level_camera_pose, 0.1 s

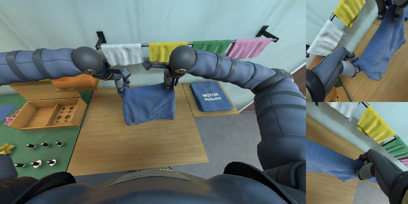R 69 370 350, 0 100 -10, 2 10 99, 5, tips 14 41 122, 21 61 125, 4 62 124, -13 58 122, -27 58 109. L -139 370 333, -3 99 -10, -31 -10 -94, 3, tips 18 -42 122, 21 -61 126, 4 -59 125, -13 -54 121, -28 -56 109. Base. Head -3 54. Camera 1559, 0 81 58, 100 0 0
R517593338500600490502510599005t500500500i500500500m500500500r500500500l500500500 L465593333497599490469490406003t500500500i500500500m500500500r500500500l500500500 B500500500 E500500

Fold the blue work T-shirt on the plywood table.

R517592337500600490502510599000t503512495i500490497m500496499r500499500 L465593333497599490469490406000t499486494i500512496m500504498r500501500 B496500500
